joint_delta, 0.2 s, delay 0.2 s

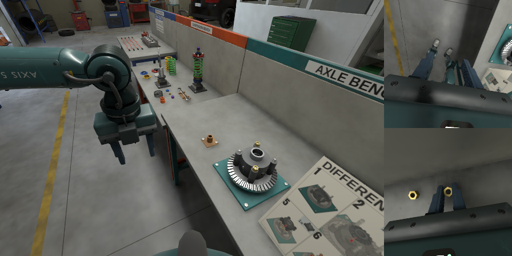R joints 66 78 -122 57 -91 21 -121, 324 -753 16, 22 -42 -88, -90 -45 -1, 16. L joints 111 40 -103 117 -75 84 -85, 386 133 310, 0 0 -100, 36 -93 0, 58. Torso joints 501. Base. Camera 114 0 619, 77 0 -64, 0 -100 0

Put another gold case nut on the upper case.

R556549505580387551571484 L500501500501500500500500
